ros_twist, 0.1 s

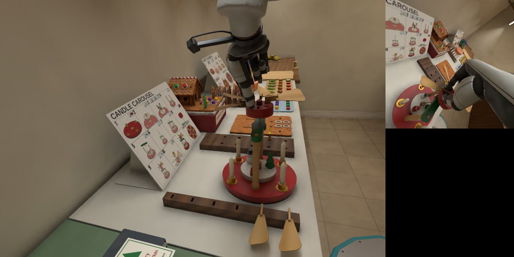R 623 -118 284, -24 -8 -97, -3 -100 9, 6, tips 22 46 176, 23 85 178, 9 62 98, -14 57 89, -31 56 80. Base. Camera 767 499 485, 3 -91 -41, -100 1 -10

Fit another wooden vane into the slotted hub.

twist: {linear: {x: -0.007, y: 0.007, z: 0.083}, angular: {x: 0.00, y: 0.00, z: 0.00}}
gripper: {position: 0.005}
thumb: {thumb_x: -0.001, thumb_y: 0.017, thumb_z: 0.009}
index: {index_x: 0.000, index_y: 0.000, index_z: 0.000}
middle: {middle_x: 0.008, middle_y: 0.000, middle_z: 0.012}
ring: {ring_x: 0.000, ring_y: 0.000, ring_z: 0.000}
little: {little_x: 0.014, little_y: -0.017, little_z: 0.006}
cmd_vel: {linear: {x: 0.000, y: 0.000}, angular: {z: 0.00}}
